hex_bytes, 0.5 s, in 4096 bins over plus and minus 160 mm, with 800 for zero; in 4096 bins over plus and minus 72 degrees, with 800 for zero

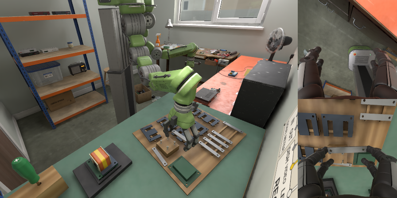R 109 438 388, 0 100 0, 65 0 -76, 92, tips 18 -54 147, 18 53 146, -18 46 147, -18 -46 147. L 364 532 1238, 0 100 0, -21 0 -98, 126, tips 18 74 147, 18 -74 147, -18 -74 147, -18 74 147. Base. Camera 1378, -2 54 84, 100 3 0

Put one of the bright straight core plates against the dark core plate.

1EC58770E7FF8017C862B8007D97F88008437F580083F8008007C1800800800800800800800000800800800800800800800800800800800800800800800
